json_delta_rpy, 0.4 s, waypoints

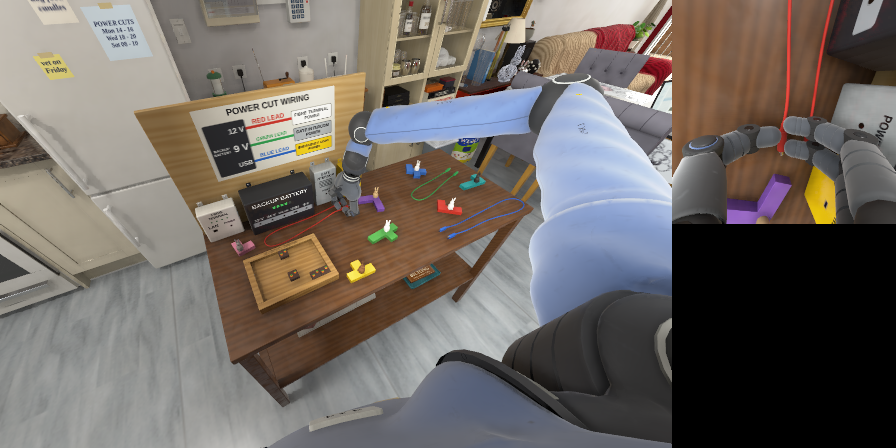R 792 -331 17, 23 6 -97, 94 24 24, 3, tips 0 -15 160, 15 9 160, -15 11 160. Base. Head -22 46. Camera 131 -38 684, 64 -26 -72, -38 -93 0

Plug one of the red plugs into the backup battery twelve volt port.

{"arm": {"position": {"x": 2.9, "y": -0.2, "z": 142.9}, "rotation": {"roll": -0.7, "pitch": -2.1, "yaw": 10.7}, "grip": 0.00, "thumb": {"thumb_x": 0.0, "thumb_y": 16.0, "thumb_z": -10.4}, "index": {"index_x": 0.0, "index_y": -11.3, "index_z": -7.1}, "middle": {"middle_x": 0.0, "middle_y": -14.4, "middle_z": -8.0}}, "base": {"forward": 0.0, "left": 0.2, "turn_left": 0.0}, "head": {"pan": 0.1, "tilt": 0.0}}
